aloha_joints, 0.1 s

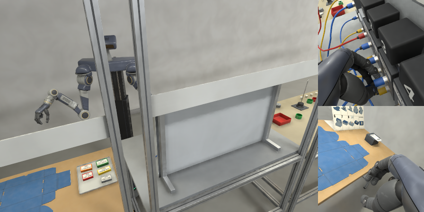R joints 24 24 31 120 15 -96 -9, 409 -452 1102, 32 8 -94, 77 -60 21, 28, tips 15 25 124, 24 68 125, 6 68 125, -10 40 66, -21 39 59. L joints 48 54 6 41 -33 -61 78, 447 762 975, 35 17 -92, 45 -90 0, 3, tips 10 -35 123, 27 -55 125, 7 -51 124, -10 -42 56, -22 -42 51. Torso joints 691. Base. Camera 1693 519 1917, -88 -6 -48, -5 100 -5
[0.845, 0.940, 0.112, 0.711, -0.570, -1.067, 1.356, 0.03, 0.010, -0.035, 0.123, 0.027, -0.055, 0.125, 0.007, -0.051, 0.124, -0.010, -0.042, 0.056, -0.022, -0.042, 0.051, 0.417, 0.420, 0.543, 2.087, 0.262, -1.681, -0.154, 0.29, 0.015, 0.025, 0.124, 0.024, 0.068, 0.125, 0.006, 0.068, 0.125, -0.010, 0.040, 0.066, -0.021, 0.039, 0.059, 0.691, 0.000, 0.000, 0.000]

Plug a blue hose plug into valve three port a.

[0.841, 0.908, 0.116, 0.768, -0.557, -1.076, 1.332, 0.00, 0.019, -0.068, 0.109, 0.021, -0.038, 0.118, 0.005, -0.037, 0.117, -0.010, -0.043, 0.055, -0.022, -0.041, 0.051, 0.418, 0.420, 0.544, 2.087, 0.264, -1.681, -0.155, 0.29, 0.015, 0.025, 0.125, 0.024, 0.068, 0.125, 0.006, 0.068, 0.125, -0.010, 0.040, 0.066, -0.021, 0.039, 0.059, 0.691, 0.000, 0.000, -0.001]
